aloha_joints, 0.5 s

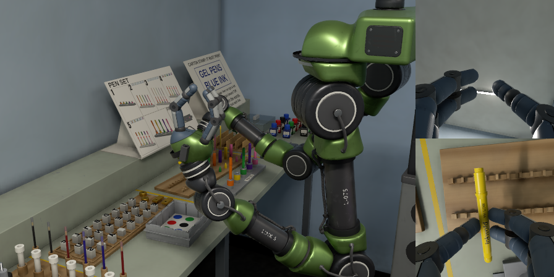R joints 1 31 88 43 -101 96, 686 -151 933, 29 3 -96, 5 -100 -1, 8, tips 0 -13 146, 12 12 147, -12 12 147. L joints 39 -17 142 -19 29 42, 277 387 1348, -22 2 97, 95 23 21, 16, tips 0 17 145, 12 -16 146, -12 -16 147. Torso joints 575. Base. Camera -247 1141 1545, 53 -79 -30, -83 -56 0
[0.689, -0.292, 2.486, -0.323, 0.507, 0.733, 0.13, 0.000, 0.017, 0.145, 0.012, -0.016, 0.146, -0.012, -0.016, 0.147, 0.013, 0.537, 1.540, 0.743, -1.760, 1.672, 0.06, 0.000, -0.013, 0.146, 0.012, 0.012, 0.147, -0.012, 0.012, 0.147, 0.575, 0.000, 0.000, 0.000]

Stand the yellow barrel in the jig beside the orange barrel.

[0.686, -0.290, 2.483, -0.323, 0.505, 0.730, 0.13, 0.000, 0.017, 0.145, 0.012, -0.016, 0.146, -0.012, -0.016, 0.147, 0.352, -0.043, 2.150, 1.135, -1.415, 0.895, 0.00, 0.000, -0.010, 0.144, 0.012, 0.010, 0.146, -0.012, 0.010, 0.146, 0.575, 0.000, 0.000, 0.000]
